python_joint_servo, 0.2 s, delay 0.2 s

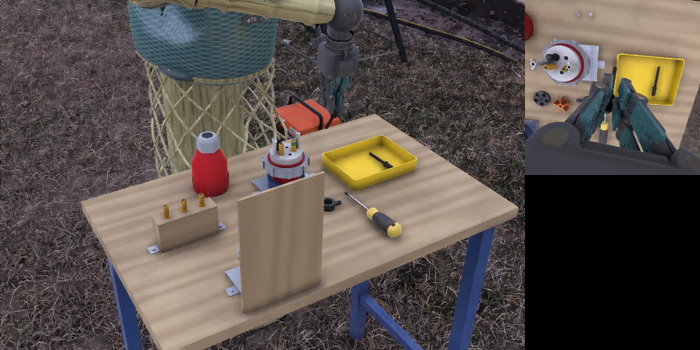R joints 114 34 67 111 -68 -76 -95, 648 -56 218, -12 2 -99, 28 96 -1, 11. Torso joints 728. Base. Camera 1723 -944 913, -71 45 -54, 55 84 -2
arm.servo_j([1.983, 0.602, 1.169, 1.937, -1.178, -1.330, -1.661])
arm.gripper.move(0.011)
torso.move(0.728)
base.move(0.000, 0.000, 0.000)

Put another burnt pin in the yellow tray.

arm.servo_j([1.716, 0.381, 1.215, 1.517, -0.936, -1.487, -2.023])
arm.gripper.move(0.007)
base.move(0.000, 0.000, -0.001)
